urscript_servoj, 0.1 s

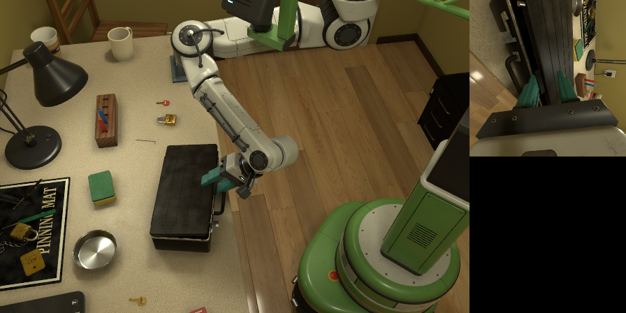R joints -40 87 -112 124 -139 107 43, 434 409 915, 62 40 -68, 57 36 74, 38. Torso joints 434. Camera 8 896 1876, 36 -49 -79, -81 -59 0
servoj([-0.6914, 1.5240, -1.9488, 2.1555, -2.4222, 1.8703, 0.7498])
rq_move(151)
set_torso([0.434])

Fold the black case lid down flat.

servoj([-0.7196, 1.5171, -1.9847, 2.1357, -2.4386, 1.8710, 0.7742])
set_torso([0.435])
